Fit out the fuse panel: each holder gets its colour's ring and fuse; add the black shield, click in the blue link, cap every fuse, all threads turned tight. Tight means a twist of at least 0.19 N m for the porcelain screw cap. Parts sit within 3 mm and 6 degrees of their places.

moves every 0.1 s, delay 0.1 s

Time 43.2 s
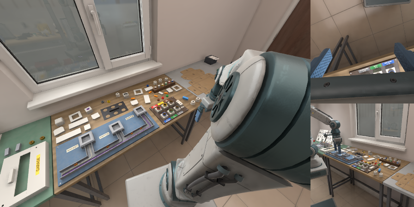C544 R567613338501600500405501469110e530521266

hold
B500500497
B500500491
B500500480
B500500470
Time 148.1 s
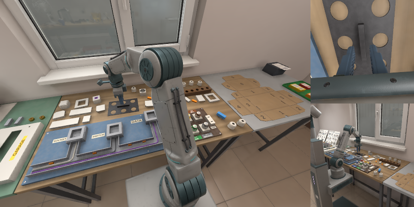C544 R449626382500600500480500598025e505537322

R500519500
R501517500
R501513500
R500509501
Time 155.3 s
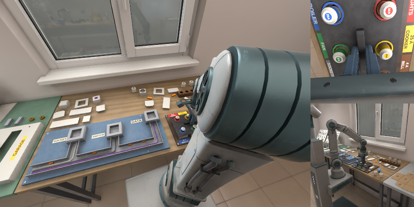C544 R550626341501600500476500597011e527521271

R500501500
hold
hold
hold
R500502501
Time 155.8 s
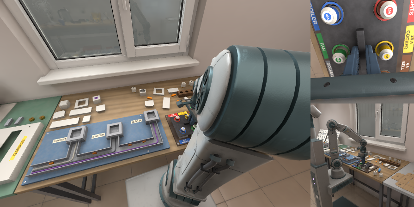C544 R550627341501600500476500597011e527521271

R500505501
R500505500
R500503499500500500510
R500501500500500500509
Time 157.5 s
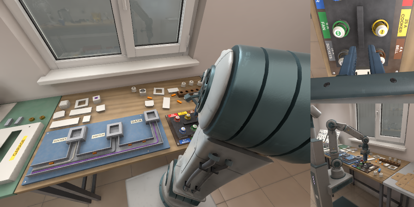C544 R560618344500600500468500595020e527521271

R548499516500487500500
R549501516500487500509
R548501516500487500500
R547502516500488499507
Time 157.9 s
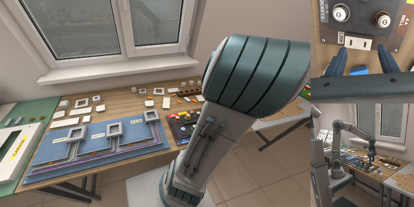C544 R581618351500600500451500587053e533522285

R545507515500489499500
R540512513500490499500
R528517509500494500500e520509520
R514518505
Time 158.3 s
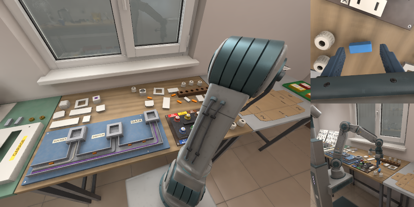C544 R599621357500600499438501579060e542526299

R505511502
R501504501501499499500
hold
R500500499500500500500
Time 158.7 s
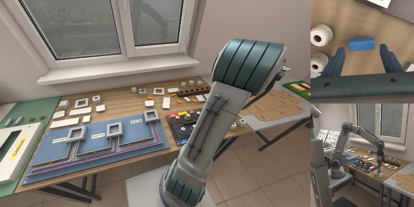C544 R601626358500600500437500578060e546527303

R499501500
R499506500
R499512499
R500515499
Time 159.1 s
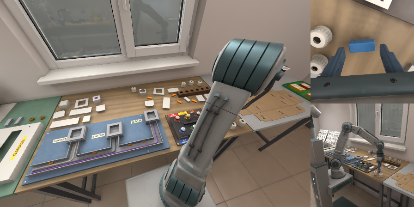C544 R601627358500600500437500578060e546528303

R500514499
R500510500
R500507501
hold
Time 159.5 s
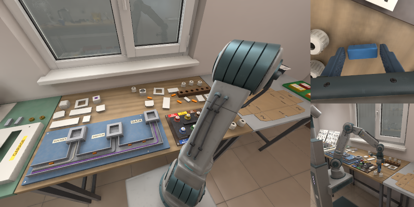C544 R601633358500600499437500578060e547529305

R500501500
R500500499500500500460
R500500500500500500460
R500500500500501500460
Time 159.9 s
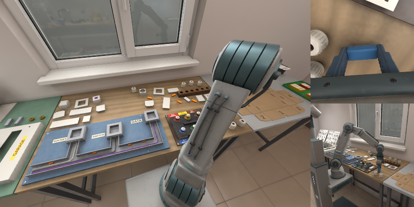C544 R601633358500600500437500578049e547529305

R500500500500501500490
R500500500500500500490
R500500500500499500490
hold
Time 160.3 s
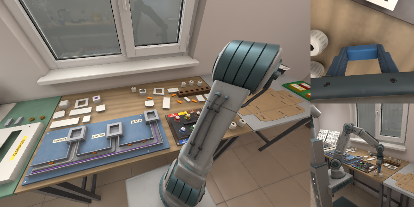C544 R601633358500600500437500578049e547529305

hold
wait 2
R500491500
R499481500500501500500
R497470498500504500500
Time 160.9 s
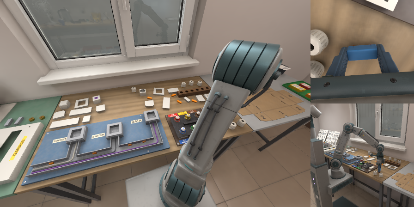C544 R601632357500600499437500578049e547529305

R493464497500507500500
R484465493500512500500
R474472489500517500500
R466486485500519500500
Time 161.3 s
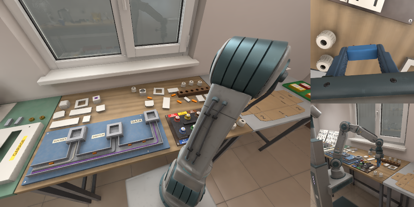C544 R597618356500600500446500584049e542525297

R463501483500519500500
R470514487500516500500
R480521491499511501500
R490522496499506501500
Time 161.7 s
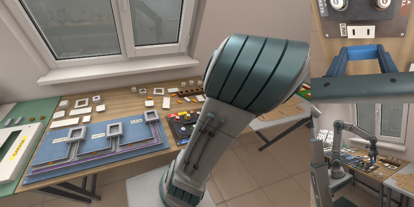C544 R583617350501600500471500596049e534522287

R497517499
R500509500
hold
hold
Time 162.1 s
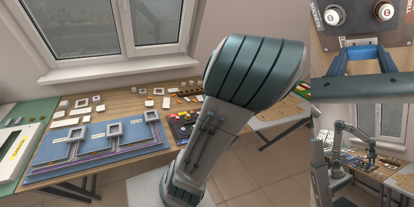C544 R581624349500600499476501597049e535522288

hold
R500502500
R500504500
R500505500
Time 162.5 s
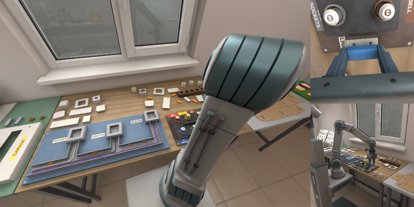C544 R581625349500600499476501597049e535522288

R500505500
R500506500
R500508500
hold
